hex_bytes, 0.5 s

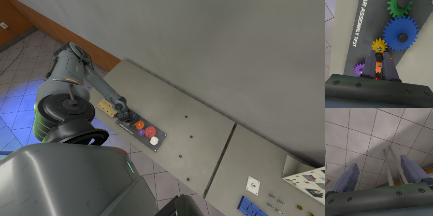R 145 835 -495, 0 100 0, -59 0 81, 94. L -232 843 200, 0 100 0, 39 0 92, 18. Base. Head 54 69. Camera 930, 0 93 36, 100 0 0

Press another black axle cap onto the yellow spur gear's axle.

80080080080080080000087080684A800800800FFF800800800800800
